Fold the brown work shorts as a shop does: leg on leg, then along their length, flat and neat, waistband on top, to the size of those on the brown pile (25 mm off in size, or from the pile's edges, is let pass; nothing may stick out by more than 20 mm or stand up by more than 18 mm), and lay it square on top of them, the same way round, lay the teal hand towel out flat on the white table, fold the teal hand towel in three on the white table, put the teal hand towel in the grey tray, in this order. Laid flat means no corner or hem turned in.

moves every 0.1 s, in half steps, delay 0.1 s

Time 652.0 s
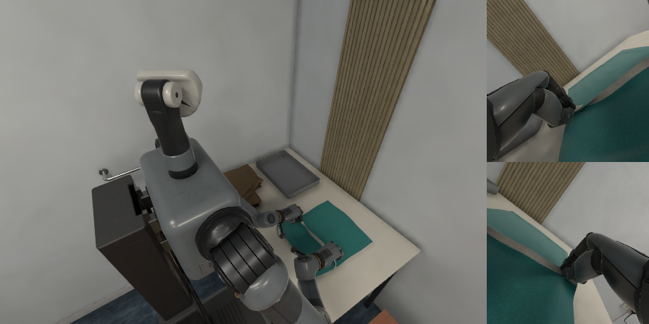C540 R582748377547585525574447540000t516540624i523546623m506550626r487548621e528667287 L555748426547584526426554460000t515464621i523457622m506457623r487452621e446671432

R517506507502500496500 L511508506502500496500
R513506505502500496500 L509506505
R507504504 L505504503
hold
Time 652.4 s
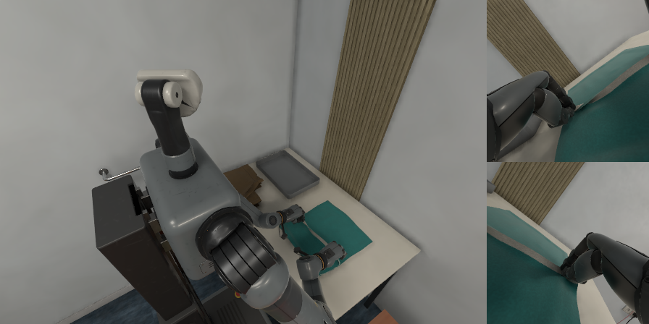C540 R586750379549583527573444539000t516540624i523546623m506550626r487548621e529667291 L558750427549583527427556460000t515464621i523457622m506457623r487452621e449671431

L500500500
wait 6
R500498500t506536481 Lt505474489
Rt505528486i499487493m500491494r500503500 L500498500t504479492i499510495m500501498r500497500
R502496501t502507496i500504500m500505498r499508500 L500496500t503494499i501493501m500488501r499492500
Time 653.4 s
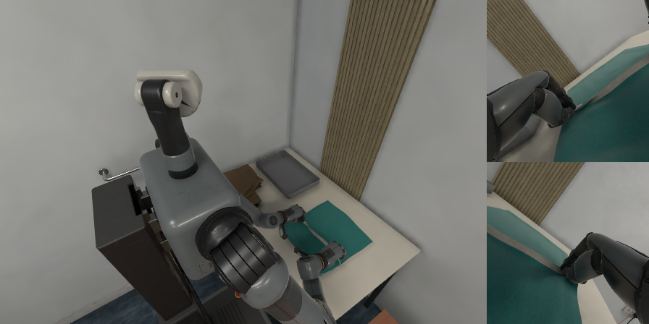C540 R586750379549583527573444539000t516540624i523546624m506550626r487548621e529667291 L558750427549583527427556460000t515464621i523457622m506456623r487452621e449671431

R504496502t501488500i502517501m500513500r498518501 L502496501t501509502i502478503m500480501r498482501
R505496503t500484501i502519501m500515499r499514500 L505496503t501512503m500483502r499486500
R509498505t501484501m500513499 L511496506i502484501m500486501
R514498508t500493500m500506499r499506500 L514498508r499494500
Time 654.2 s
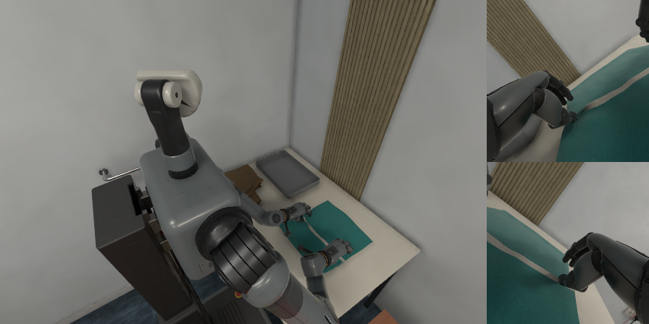C540 R591749382549583527573444539027t517525623i525568625m506568624r486568621e531667294 L563749430549583527427556460026t516474624i525432625m506432624r486432621e454670430

R525498513 L525498513
R523496512 L524498511
R521496511 L521496511
R519488511 L519488511
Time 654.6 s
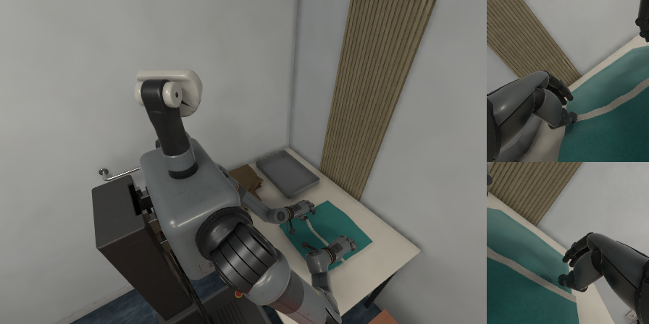C540 R596749385549583527573444539027t517525623i525568625m506568624r486568621e532666298 L568749433549583527427556460026t516474624i525432625m506432624r486432621e458669429

R519478511 L519478511
R516468509e517488489 L516466509501500498500
R512460507e518486480 L512458507e491492525
R509452505e512488474 L509452505e486492526
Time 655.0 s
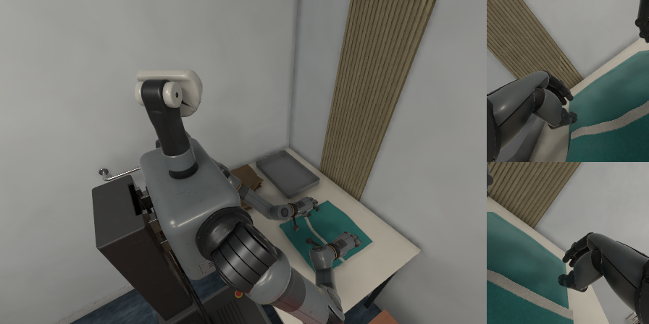C540 R600743387549583527573444539027t517525623i525568625m506568624r486568621e535664297 L572743435549583527427556460026t516474624i525432625m506432624r486432621e458668433

R505450503 L507450504
R504458502 L504460502
R502470501 L502470501
L500484500
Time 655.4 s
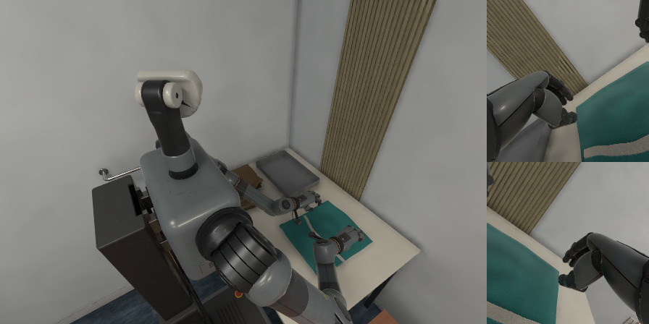C540 R601733387549583527573444540027t517525623i525568625m506568624r486568621e536662292 L573734436549583527427556460026t516474624i525432625m506432624r486432621e455667436

R500496500
R500500500
hold
hold
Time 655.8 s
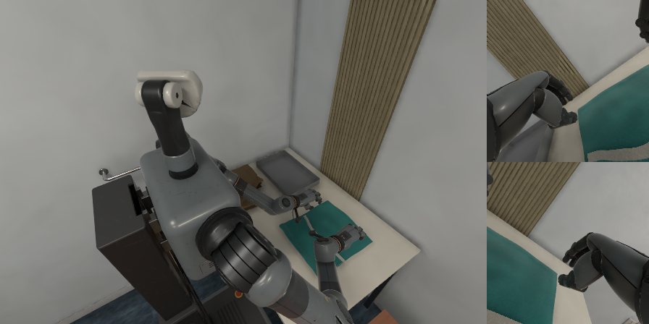C540 R601732387549583527573444539027t517525623i525568625m506568624r486568621e536662291 L573732436549583527427556460026t516474624i525432625m506432624r486432621e454667436

L501498498
hold
R500498500e504508493 Le495510504
Re504514489 Le493516510
Re502518488 Le490520510
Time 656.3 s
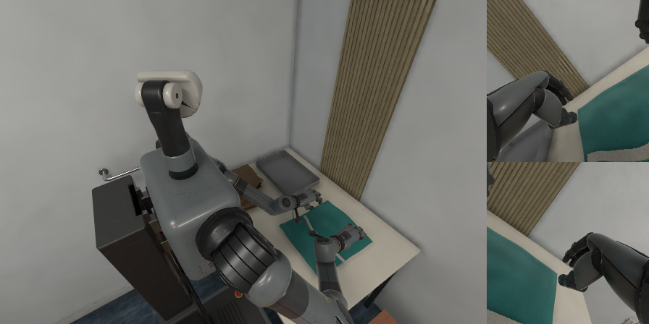C540 R601732387549583527573444539027t517525623i525568625m506568624r486568621e537664290 L573732436549583527427556460026t516474624i525432625m506432624r486432621e454669437

Re502518488 Le491520509
Re505520487 Le490524510
Re506522485 L500498500e490528510
Re506526485 Le489530512
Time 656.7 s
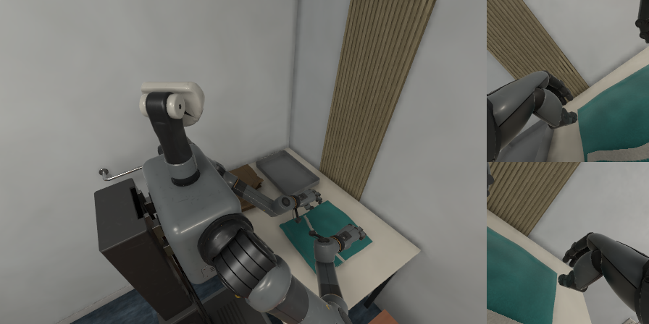C540 R601732387549583527573444540027t517525623i525568625m506568624r486568621e538668287 L573732436549583527427556460026t516474624i525432625m506432624r486432621e452674439

Re506528485 Le489532512
Re506528485 Le489534512
Re506528485 Le492534511
Re508528486 Le492534511
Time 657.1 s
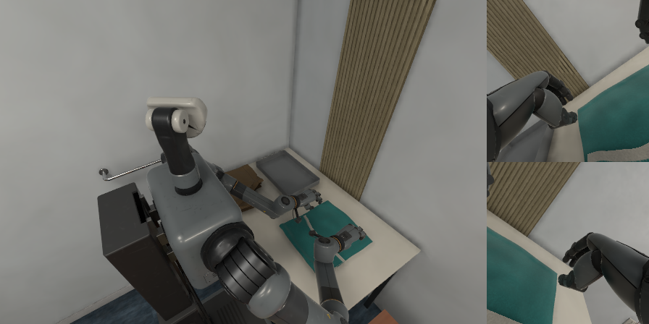C540 R601732387549583527573444540027t517525623i525568625m506568624r486568621e539674284 L573732436549583527427556460026t516474624i525432625m506432624r486432621e450681442

Re508528486 Le493534512
R502500501e507530488 Le493534512
Re507528488 Le496534511
Re508528489 Le496534511
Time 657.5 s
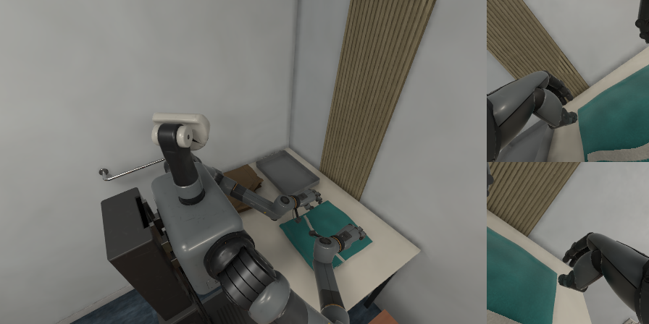C540 R601732387549583527573444540027t517525623i525568625m506568624r486568621e541681281 L573732436549583527427556460026t516474624i525432625m506432624r486432621e448689444

Re508528489 Le496534511
Re508528489 Le498534512
R500500500e509528491 Le499534511
Re509528491 Le499534511
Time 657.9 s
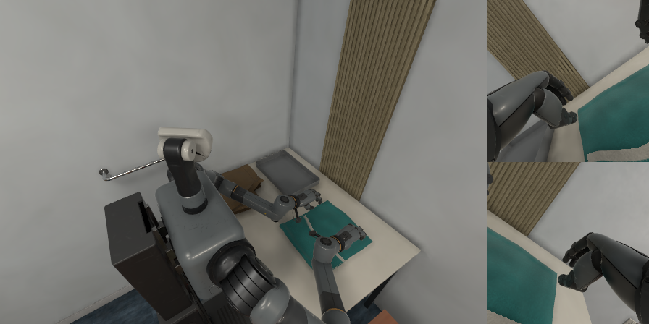C540 R601732387549583527573444539027t517525623i525568625m506568624r486568621e543687279 L573732436549583527427556460026t516474624i525432625m506432624r486432621e448696447

Re508526493 Le500530512
R500500500e507522495 L502500501e501526510
Re506518497 Le502522505
Re504514497 L500502500e500518504
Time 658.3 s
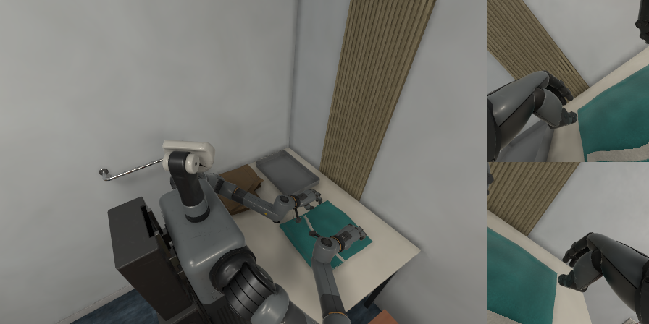C540 R601732388549583527572444540027t517525623i525568625m506568624r486568621e544692277 L573732436549583527427556460026t516474624i525432625m506432624r486432621e448702449

Re504512497 Le500514504
R500502500
Re503506499 Le499508502
hold
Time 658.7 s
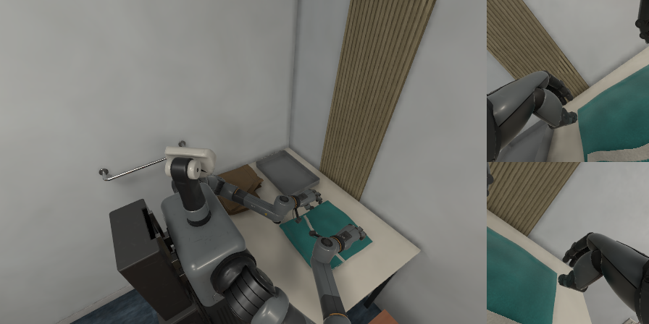C540 R601732388550583527572444540027t517525623i525568625m506568624r486568621e545693277 L573732436549583527427556460026t516474624i525432625m506432624r486432621e448704449

R500502500499500502500
hold
hold
R507502504498500504500t500497500i500504499m500503500r500503500 L509504505497502505500t500503500i500497500m500497500r500498500
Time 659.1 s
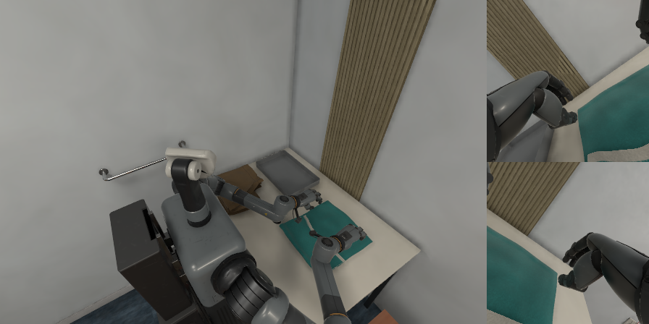C540 R601732388549583527573444540027t517525623i525568625m506568624r486568621e545693277 L573732436549583527427556460026t516474624i525432625m506432624r486432621e448705449

R518506510495500509500t500491500i501509499m500509500r499509500 L519506511494502511500t500508500i501492500m500492500r499492500
R524508515492500514500t500488500i501512500m500512500r499512500 L528508515492500514500t500512500i501488500m500488500r499488500
R528510515490500518500t500491500 L533510518491500516500
R532510517489500519500 L536510522490500518500
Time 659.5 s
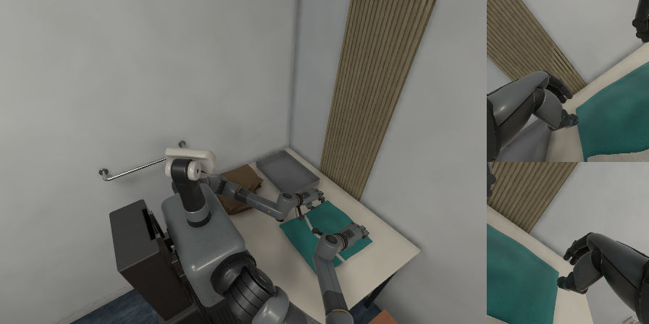C540 R605734390542588523577452542046t517516623i526578625m506578624r485578621e548692281 L577734438542588523423548458044t516483624i526423625m506422625r485422621e454703450

R535512519489500519500r500501500 L539510521489500521500
R536512522489500521500 L542512523489500524500
R539512521488500523500 L544514524489500524500
R539512521488500523500 L545514527489500521500
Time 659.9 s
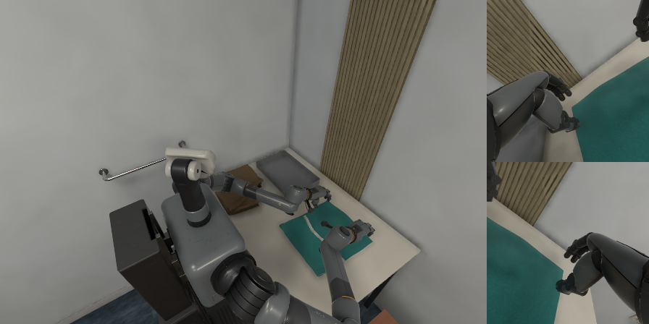C540 R612737394528595516583468545051t517513623i527580625m506581624r484581621e554688290 L586737443527595515416531455050t516487624i527420625m506420625r484419621e466698449

R539512521486500522500 L543512526489500521500
R536510522487500520500e524472556 L543510526489500521500e561462488
R534510521489502519500 L542510523489500521500
R533510518489502519500 L539510521489500519500
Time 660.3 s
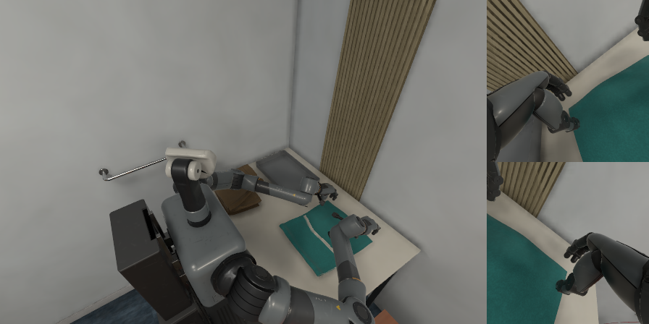C540 R620740398512599506587487547051t517513623i527580625m506581624r484581621e558683302 L595740448511599506413513453051t516487624i527420625m506419625r484419621e479691446

R530510516490500518500 L535510519491500516500
R526506514492500514500 L529506518492500514500
R519506511494500511500 L522504514496500511500
R511502506497500505500 L512502507499500506500
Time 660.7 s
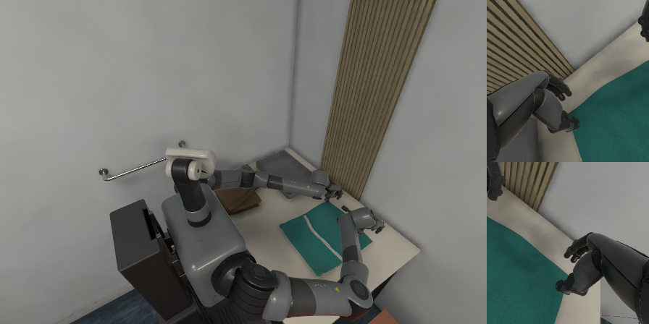C540 R625742402499600500588501548051t517513623i527580625m506581624r484581621e559680313 L601742451498600498412498453051t516487624i527420625m506419625r484419621e490684439

hold
R500498500
hold
hold
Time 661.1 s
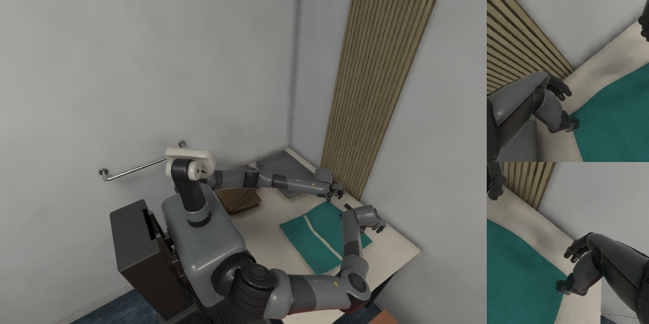C540 R626742402497600499588503548051t517513623i527580625m506581624r484581621e559680314 L602743452497600498412496453051t516487624i527420625m506419625r484419621e491684438

hold
R500508500499500502500 L500506500
R500514500 L498514499
R500520500 L498522499499500502500
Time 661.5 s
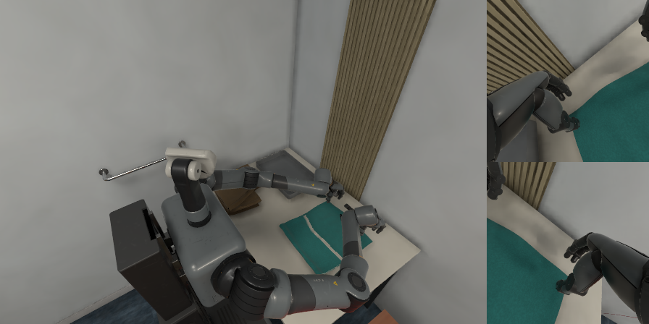C540 R626744402496600499588504548051t517513623i527580625m506581624r484581621e559680315 L602744452497600499412496453051t516487624i527420625m506419625r484419621e491684438

R500524500 L498524499
R501528503499500502500 L499526497
R502528501 L498528499499500502500
R502526501 L498526499
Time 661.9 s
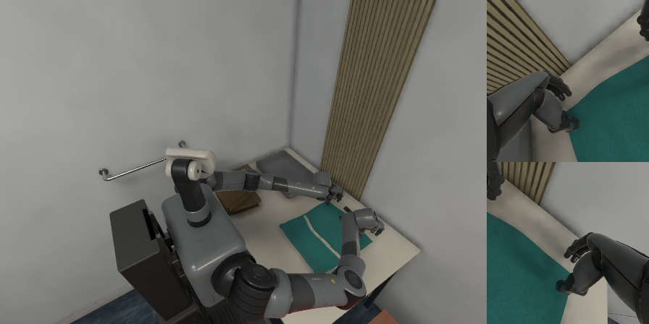C540 R626750402495600498588505548051t517513623i527580625m506581624r484581621e557682318 L602750451495600498412495453051t516487624i527420625m506419625r484419621e493685435

R502524501 L498524499
R500520500 L499522497
R500516500499500502500 L499516497
L500508500
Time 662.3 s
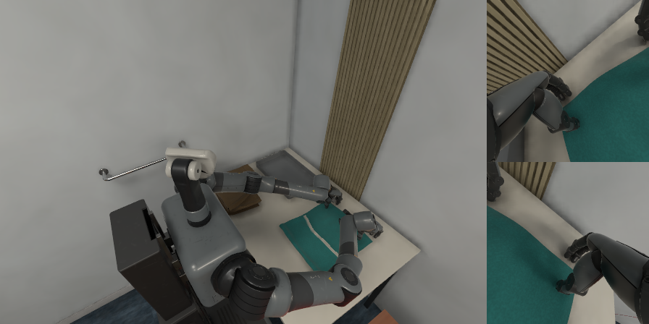C540 R627754403495600498588505548051t517513623i527580625m506581624r484581621e556684320 L601754451495600498412495453050t516487624i527420625m506419625r484419621e494686432

R500506500 L498506499499500502500
L500506500
hold
hold
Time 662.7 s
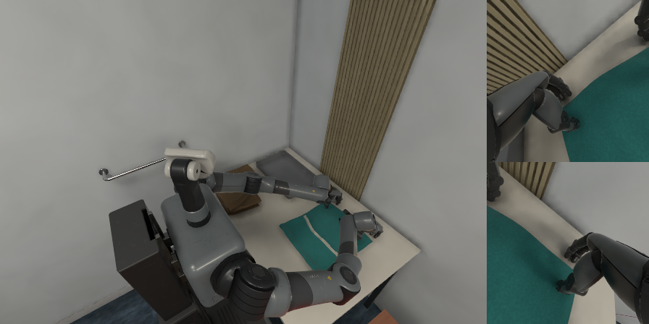C540 R627754403495600498588505548051t517513623i527580625m506581624r484581621e556684320 L601754451495600497412495453050t516487624i527420625m506420624r484419621e494686432

R498506499t500503500i500497500m500498500r500497500 L496506498t500495500i500503500m500503500r500503500
R495504497t500506500i500495500m500495500r500495500 L495506497t500493500i500505500m500505500r500505500
R493504496r500495500 L492506498498500504500m500505500
R494504494498500504500t500504500i500495500m500495500r500495500 L492506498t500495500i500505500m500505500r500505500
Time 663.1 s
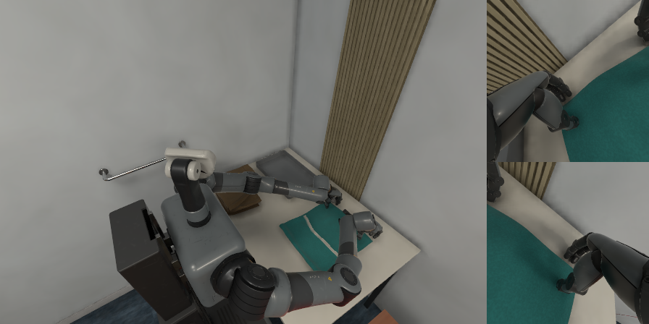C540 R626754402495600498588505548043t517517623i526577625m506577624r485576621e556684319 L601754451495600497412494453042t516481624i526422625m506424624r485424621e493686433

R496504495t500504500i500495500m500495500r500495500 L492506498498498504500t500496500i500505500m500505500r500505500
R495504497496500503500i500495500r500495500 L492506498t500496500i499506500m500505500r500505500
R495504497496500503500t500503500i500495500m500496500r500495500 L492506498498500504500t500496500m500505500r500505500
R493504496498500504500t500504500i500495500m500496500r500495500 L492506498t500496500i499506500m500505500r500505500
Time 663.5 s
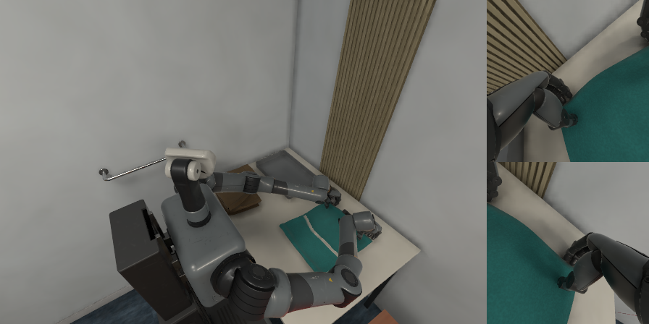C540 R625754402494600497588507547035t517521623i526572625m506571624r485570621e556684319 L600754450494600496412493453032t516477624i526427625m506430624r485430621e492687434

R494504494498500504500i500495500m500496500r500495500 L493506496499500506500t500495500i499506500m500505500r500505500
R496504495498500504500t500504500i500495500m500496500r500495500 L493506496t500495500i499506500m500505500r500505500
R495504497498500504500t500504500i499495500m500496500r500495500 L493508496497500505500t500495500i499506500m500505500r500505500
R495504497497500505500t500504500i499495500m500496500r500495500 L492508498t500495500i499506500m500505500r500505500
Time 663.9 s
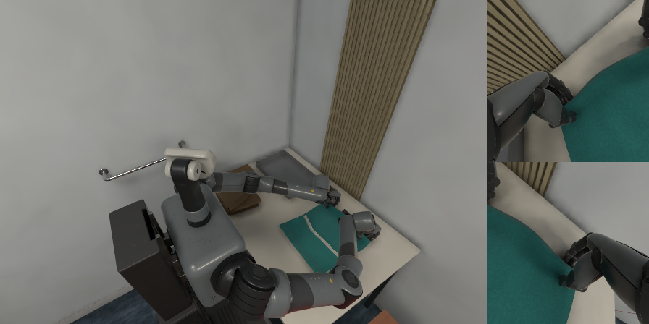C540 R624754401492600496588509547025t517525623i525566625m506566624r486564621e557684318 L599754449492600495412491453020t516471624i525433625m506436625r486436621e492687434

R495504497t500504500i499495500m500496500r500495500 L492508498497500505500t500495500i499507500m500505500r500505500
R495504497495500504500t500504500i499494500m500496500r500495500 L494506499497500505500t500495500i499507500m500505500r500505500
R495504497495500504500t500504500i499494500m500496500r500495500 L494506499498500508500t500495500i499507500m500505500r500505500
R495504497496500507500t500504500i499494500m500495500r500494500 L494506499498500508500t500494500i499507500m500505500r500505500
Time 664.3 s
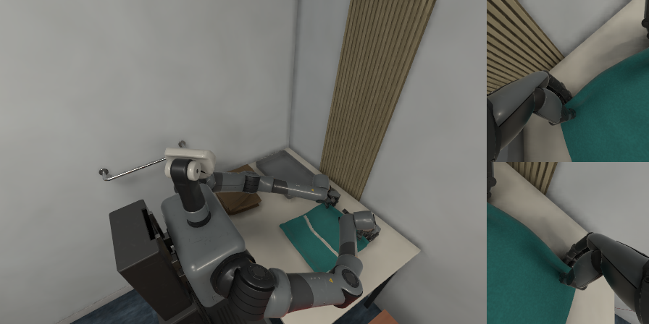C540 R623754400489599494587513547014t517530624i525560625m506561624r486558621e557683319 L598754449489599494413487453008t516466624i525442625m506442625r486442621e492686434

R495504497t500504500i499494500m500495500r500494500e504492502 L492506498497500505500t500494500i499507500m500505500r500505500
R495504497t500505500i499494500m500495500r501494500 L492508498498500504500t501492499i499508499m500506500r500505500
R495506497t500506500i499493500m500495500r501494500 L492508498t501495499i499508498m500506500r500506500
R496506495t500507500i499493499m500494500 L492508498i500506498m500507499r501506500
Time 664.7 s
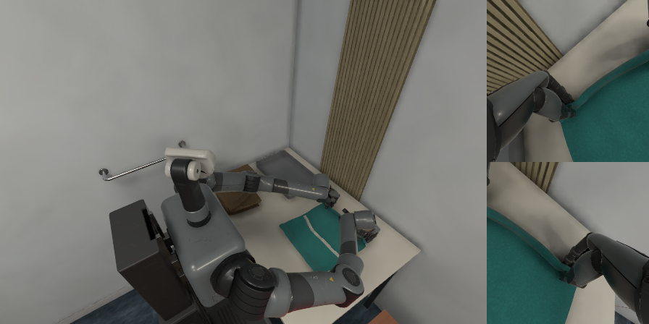C540 R622754400487599493587515547008t517531624i524554626m506557625r487551622e557682318 L597754448487599493413485453003t516466625i524447626m506447626r487448621e492686434

Rt500503499m500494499 L494508499t502485496i499508497m500504498
Ri500497499m500494500 Lt504470489i499515494m500507495
Rt500505499i500497499m500496500 Lt506457480i498522489m500511493
Rt502521494i499490496m500497497 Lt507455477i498523488m500513493
